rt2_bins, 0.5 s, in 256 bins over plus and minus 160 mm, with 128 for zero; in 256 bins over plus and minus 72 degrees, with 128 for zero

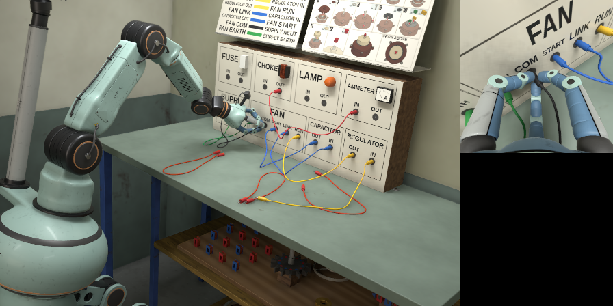R 689 -40 90, 85 -36 -39, -53 -52 -67, 8, tips 0 -12 144, 10 6 145, -11 5 145. Base. Camera -693 -1259 630, 67 66 -34, 72 -69 7

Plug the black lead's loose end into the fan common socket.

0 141 128 128 128 128 128 230 128 139 120 124 119 121 131 121 123 128 128 128
